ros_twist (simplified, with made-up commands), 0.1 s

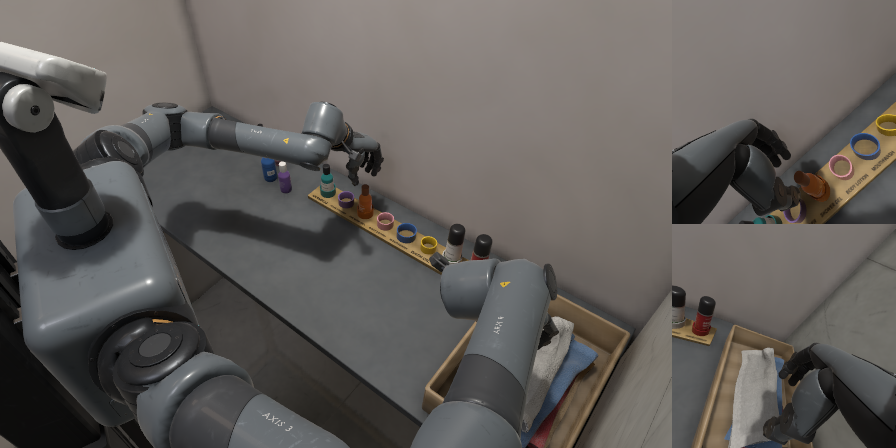R 567 -259 207, -1 -2 -100, 99 -11 -1, 58, tips 17 9 124, 27 84 125, 6 84 125, -16 84 121. L 598 267 145, -1 0 -100, -96 -29 1, 38, tips 17 -20 124, 26 -74 125, 6 -74 124, -15 -74 121. Base. Camera 150 -534 933, 29 63 -72, 89 -46 -4

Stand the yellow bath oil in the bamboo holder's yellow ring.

right_twist: {linear: {x: 0.000, y: 0.000, z: 0.000}, angular: {x: 0.00, y: 0.00, z: 0.00}}
right_gripper: {position: 0.058}
right_thumb: {thumb_x: 0.000, thumb_y: 0.000, thumb_z: 0.000}
right_index: {index_x: 0.000, index_y: 0.000, index_z: 0.000}
right_middle: {middle_x: 0.000, middle_y: 0.000, middle_z: 0.000}
right_ring: {ring_x: 0.000, ring_y: 0.000, ring_z: 0.000}
left_twist: {linear: {x: -0.031, y: 0.059, z: 0.039}, angular: {x: 0.00, y: 0.00, z: 0.17}}
left_gripper: {position: 0.038}
left_thumb: {thumb_x: 0.000, thumb_y: 0.000, thumb_z: 0.000}
left_index: {index_x: 0.000, index_y: 0.000, index_z: 0.000}
left_middle: {middle_x: 0.000, middle_y: 0.000, middle_z: 0.000}
left_ring: {ring_x: 0.000, ring_y: 0.000, ring_z: 0.000}
cmd_vel: {linear: {x: 0.000, y: 0.000}, angular: {z: 0.00}}
